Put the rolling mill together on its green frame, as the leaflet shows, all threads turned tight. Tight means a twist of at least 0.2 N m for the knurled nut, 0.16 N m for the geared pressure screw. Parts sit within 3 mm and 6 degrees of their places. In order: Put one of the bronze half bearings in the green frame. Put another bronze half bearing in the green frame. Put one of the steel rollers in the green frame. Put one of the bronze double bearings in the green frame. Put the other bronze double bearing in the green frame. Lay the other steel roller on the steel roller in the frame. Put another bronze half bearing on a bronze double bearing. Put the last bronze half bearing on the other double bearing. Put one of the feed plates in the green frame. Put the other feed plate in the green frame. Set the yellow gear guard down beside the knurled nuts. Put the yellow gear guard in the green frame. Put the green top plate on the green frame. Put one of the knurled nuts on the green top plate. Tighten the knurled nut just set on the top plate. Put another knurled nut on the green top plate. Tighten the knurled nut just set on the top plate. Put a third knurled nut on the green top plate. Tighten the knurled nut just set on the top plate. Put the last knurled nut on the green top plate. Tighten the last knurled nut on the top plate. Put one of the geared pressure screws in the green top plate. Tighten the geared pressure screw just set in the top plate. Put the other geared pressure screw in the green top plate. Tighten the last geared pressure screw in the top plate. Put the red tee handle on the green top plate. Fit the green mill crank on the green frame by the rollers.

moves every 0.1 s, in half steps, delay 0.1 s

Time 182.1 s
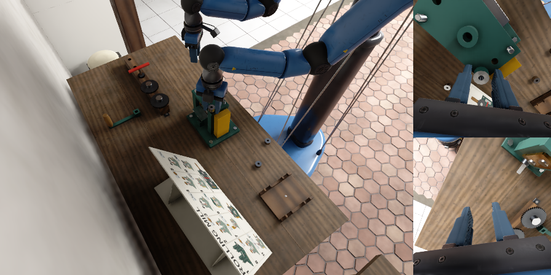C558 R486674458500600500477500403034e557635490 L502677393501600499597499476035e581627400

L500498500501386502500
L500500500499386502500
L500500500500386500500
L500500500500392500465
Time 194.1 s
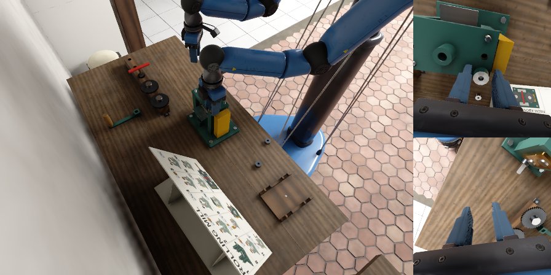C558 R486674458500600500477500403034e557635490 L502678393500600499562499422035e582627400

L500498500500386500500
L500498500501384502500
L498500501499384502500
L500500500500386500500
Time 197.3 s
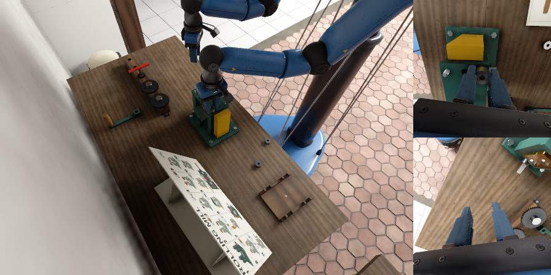C558 R486674458500600499477499403034e557635490 L502678393500600500405500468023e582627400

L503500495498614499500
L503500495499614498500
L501500496499614498500
L501500496498606501512
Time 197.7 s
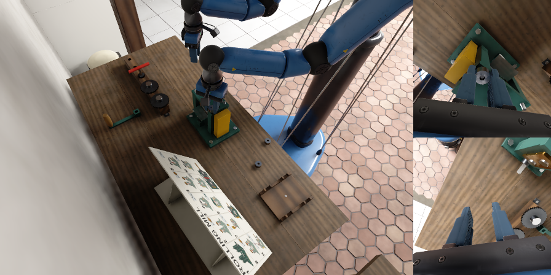C558 R486674458500600499477499403034e557635490 L502678393500600500414500552023e582627400

L501500496498566501500
L501500496499524498500
hold
hold
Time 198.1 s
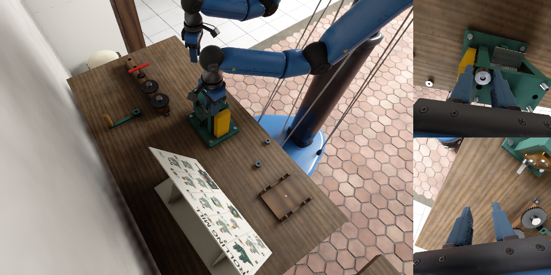C558 R486674458500600500477500403034e557635490 L502678392501600500442500582035e581627400

L500498500
L500498500498490501500
L500498500499450502500
L501500502501408502500
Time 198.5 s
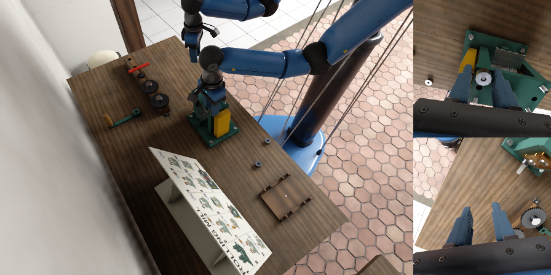C558 R486674458500600500477500403034e557635490 L502678392500600499436501577035e581626400

L500500500500390500500
L502500499500386500500
L502498499500386500500
L502500499500386500500
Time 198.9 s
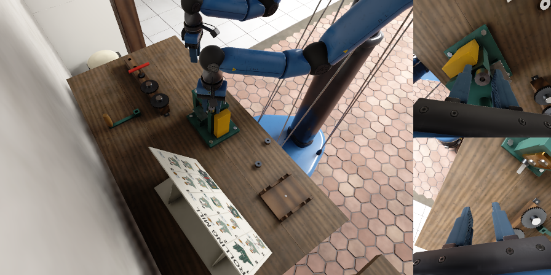C558 R486674458500600500477500403034e557635490 L502678392500600499400500504035e582627400

L500500500500386500500
L501500502500386500500
L501498502500386500500
L500498500500386500500
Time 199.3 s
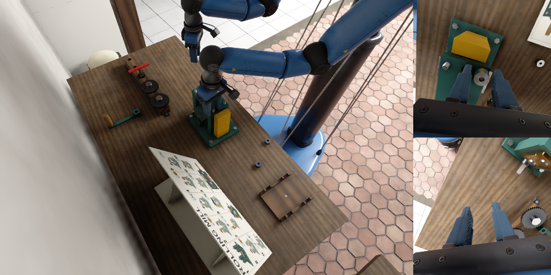C558 R486674458500600500477500403034e557635490 L502678392500600499432500427035e582627400

L500500500500386500500
L502500499500384500500
L501500502500386500500
L501500502500386500500
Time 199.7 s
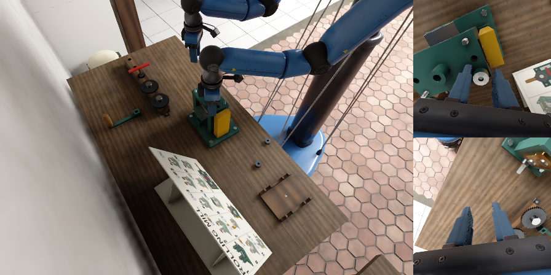C558 R486674458500600500477500403034e557635490 L502678392501600500513500401035e581627400

L500498500498386501500
L500498500498386501500
L500500500501386502500
L500500500501386502500
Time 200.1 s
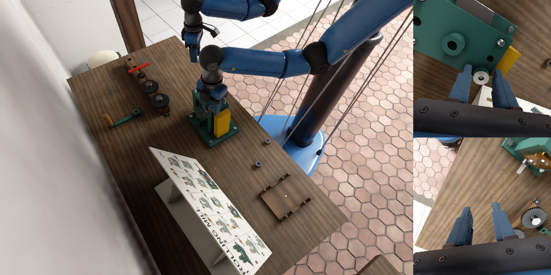C558 R486674458500600500477500403034e557635490 L502678393501600499584499446035e581627400

L500500500500384500500
L500498500500386500500
L500498500500386500500
L500500500500386500500
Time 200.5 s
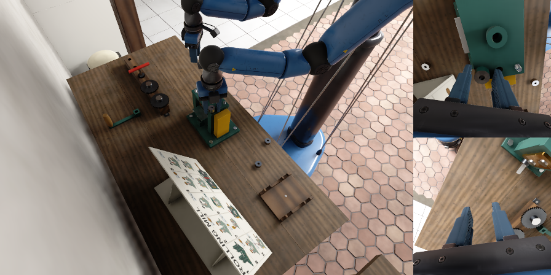C558 R486674458500600500477500403034e557635490 L502678392500600500596500529035e581627400

L500500500498386501500
L500498500498394501465
L500498500501434502500
L500500500501476502500
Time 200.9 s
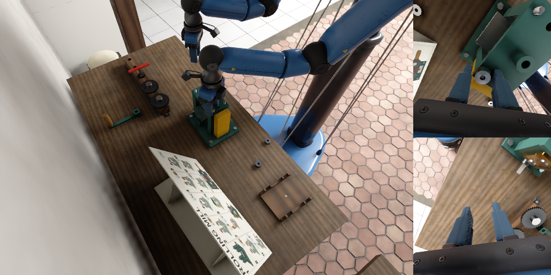C558 R486674458500600500477500403034e557635490 L502678393500600499546500589035e581626400

hold
hold
hold
L499500498500508500500
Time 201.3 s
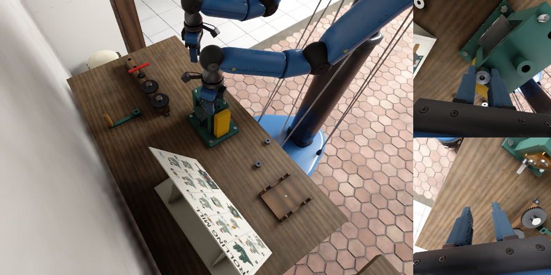C558 R486674458500600499477499403034e557635490 L502678393500600500541500591023e582627400

L499500498500548500500
L500500500500592500500
L500500500499612498500
L500500500499614498500
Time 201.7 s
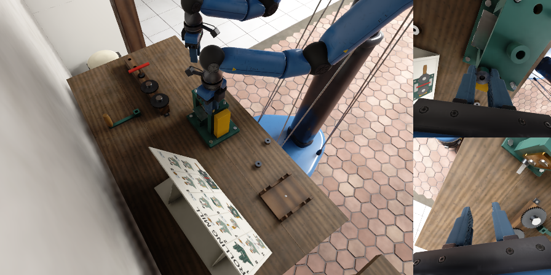C558 R486674458500600500477500403034e557635490 L502678393500600500578500563023e582627400

L502500499500614500500
L502500499500614500500
L502500499499616498500
L502500499499616498500
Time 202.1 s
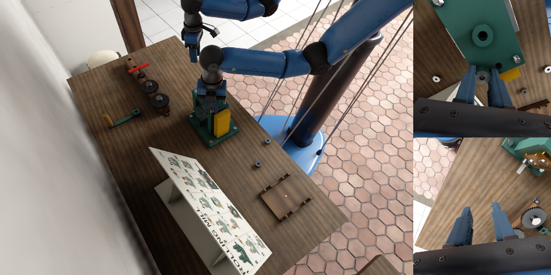C558 R486674458500600500477500403034e557635490 L502678393500600500598500481023e582627400

L504500499499614498500
L504500499499614498500
L504500499499614498500
L504500499499616498500
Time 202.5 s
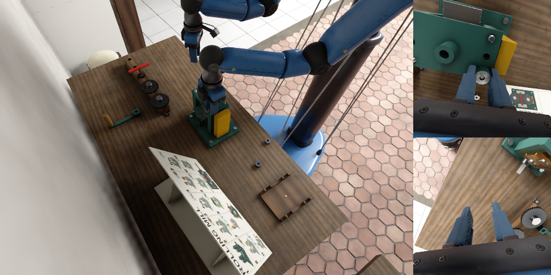C558 R486674458500600500477500403034e557635490 L502678393500600500548500412023e582627400

L504500499499614498500
L503500497499614498500
L503500497499616498500
L503500497499614498500
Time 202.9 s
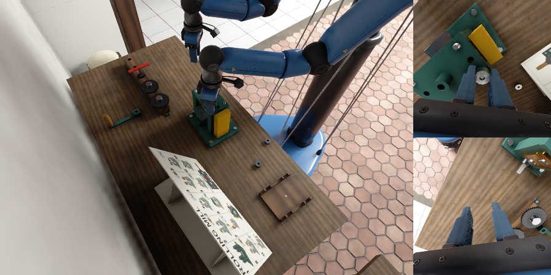C558 R486674458500600499477499403034e557635490 L502678393500600500463500407023e582627400

L503500497499614498500
L503500495498616499500
L503500495498614499500
L503500495499612498500
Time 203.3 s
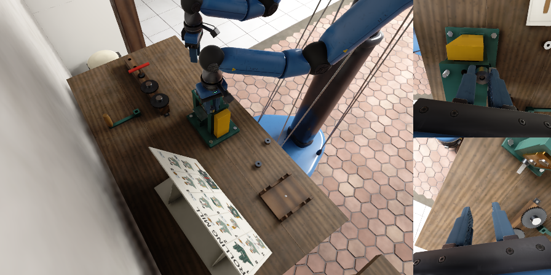C558 R486674458500600499477499403034e557635490 L502678393500600500405500469023e582627400

L503500495500602500500
L501500496500586500500
L501500496498572501500
L501500496498560501500
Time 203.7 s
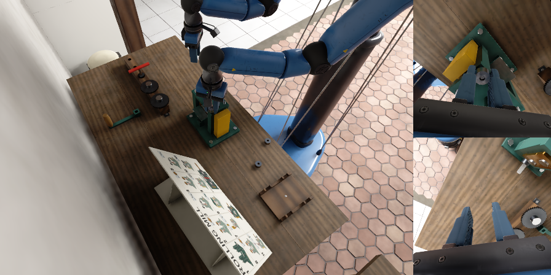C558 R486674458500600499477499403034e557635490 L502678393500600500407500538024e581627400

L502500499499536498500
hold
L504500501
hold
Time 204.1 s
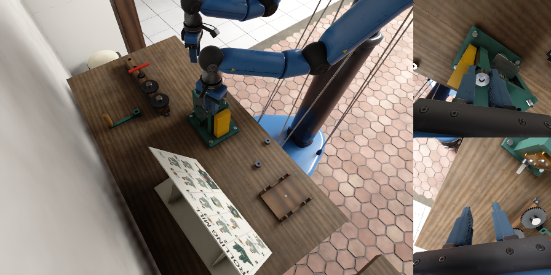C558 R486674458500600500477500403034e557635490 L502678392500600500418500557024e581626400

L504500501500506500500
L504500501500530500500
L504500501500550500500
L504500499499536498500
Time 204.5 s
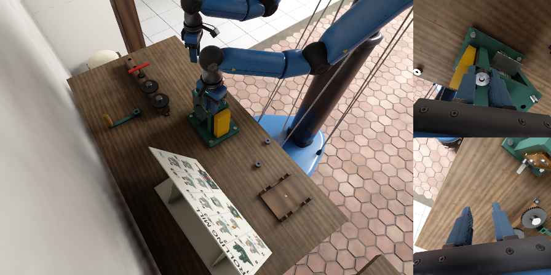C558 R486674458500600500477500403034e557635490 L502678392500600500427500568024e581627400

L504500499499516498500
hold
hold
L504500499500502500510
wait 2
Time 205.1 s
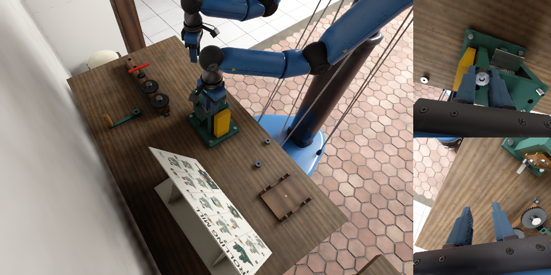C558 R486674458500600500477500403034e557635490 L502678393500600500435500576023e581627400

hold
hold
hold
L500494500
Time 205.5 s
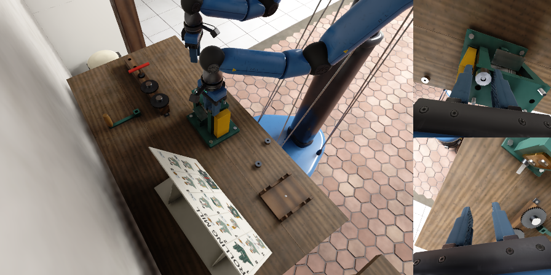C558 R486674458500600500477500403034e557635490 L502678392500600500435500576033e582627400

L498466501
L502442499500494500513
L519456486500464500500
L537482471500430500500
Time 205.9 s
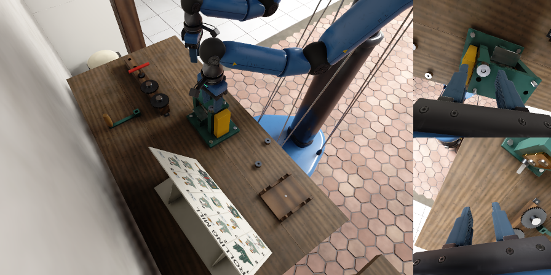C558 R486674458500600500477500403034e557635490 L503670392500600500432500573046e581626400

L547504461500412500500
L549516459500408500500
L549522459500406500500
L549520459500406500500
